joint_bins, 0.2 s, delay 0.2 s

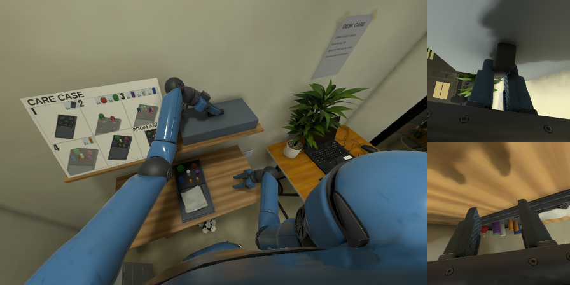R joints 35 -1 86 44 -92 -98, 437 -275 63, 33 62 -71, -88 47 0, 50. L joints -25 58 60 43 -92 -53, 645 -217 457, -1 -75 -66, 100 -1 0, 18. Torso joints 803. Base. Camera 104 -25 905, 61 -20 -77, -32 -95 0

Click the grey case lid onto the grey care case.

128 128 127 128 128 128 136 124 106 177 133 117 150 0 128 128 128 128
